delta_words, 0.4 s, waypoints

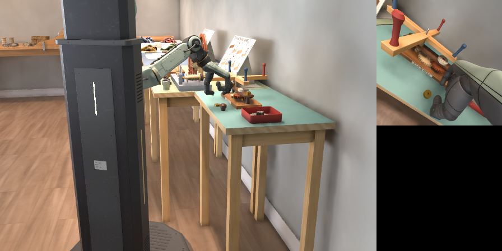R 133 364 1658, 0 100 0, 99 0 16, 20, tips 22 29 128, 23 83 131, 8 52 89, -13 48 79. Base. Camera 1216, 0 29 96, 100 1 0

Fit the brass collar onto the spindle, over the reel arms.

R left 1 down 11 away 4 open 1t500499500i500501500m500500500r500500499 B500500500
